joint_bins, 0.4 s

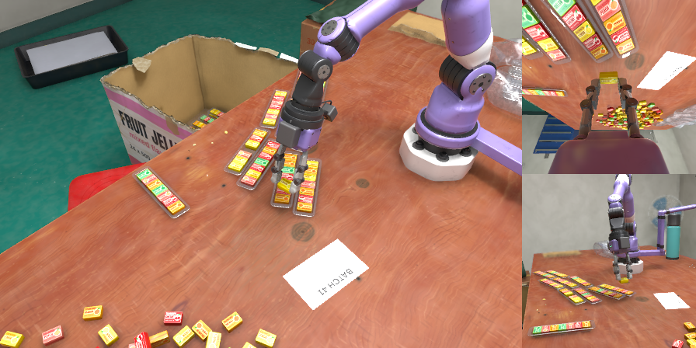R joints 20 18 110 -12 36 -27, 352 -78 83, 29 7 -95, -27 96 -1, 28. Camera 684 315 608, -41 -58 -70, -81 59 -2

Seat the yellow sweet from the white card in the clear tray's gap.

179 159 80 112 172 63 72
